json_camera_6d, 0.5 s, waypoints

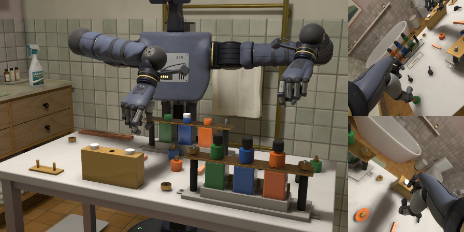R -86 48 1071, -1 97 24, -40 22 -89, 22, tips 16 21 106, 17 73 108, 6 44 74, -10 40 66, -21 39 59. L 327 -28 1115, 0 97 23, 61 -18 77, 36, tips 15 -12 112, 15 -82 113, 6 -43 74, -10 -40 66, -21 -39 60. Base. Camera 1277, 0 -97 -24
{"right": {"position": [-0.086, 0.048, 1.071], "rotation": [0.918, 0.103, -0.382, -0.395, 0.218, -0.892], "gripper": 0.022, "thumb": [0.016, 0.021, 0.106], "index": [0.017, 0.073, 0.108], "middle": [0.006, 0.044, 0.074], "ring": [-0.010, 0.040, 0.066], "little": [-0.021, 0.039, 0.059]}, "left": {"position": [0.327, -0.028, 1.115], "rotation": [-0.794, -0.145, 0.591, 0.608, -0.183, 0.772], "gripper": 0.036, "thumb": [0.015, -0.012, 0.112], "index": [0.015, -0.082, 0.113], "middle": [0.006, -0.043, 0.074], "ring": [-0.010, -0.040, 0.066], "little": [-0.021, -0.039, 0.060]}, "base": [0.000, 0.000, 0.000]}

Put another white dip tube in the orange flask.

{"right": {"position": [-0.119, 0.077, 1.020], "rotation": [0.919, 0.100, -0.383, -0.395, 0.213, -0.894], "gripper": 0.022, "thumb": [0.016, 0.021, 0.106], "index": [0.016, 0.074, 0.107], "middle": [0.006, 0.043, 0.074], "ring": [-0.010, 0.040, 0.066], "little": [-0.021, 0.039, 0.059]}, "left": {"position": [0.327, -0.028, 1.115], "rotation": [-0.794, -0.146, 0.591, 0.608, -0.183, 0.772], "gripper": 0.036, "thumb": [0.015, -0.012, 0.112], "index": [0.015, -0.082, 0.112], "middle": [0.006, -0.044, 0.073], "ring": [-0.010, -0.040, 0.066], "little": [-0.021, -0.039, 0.060]}, "base": [0.000, 0.000, 0.000]}
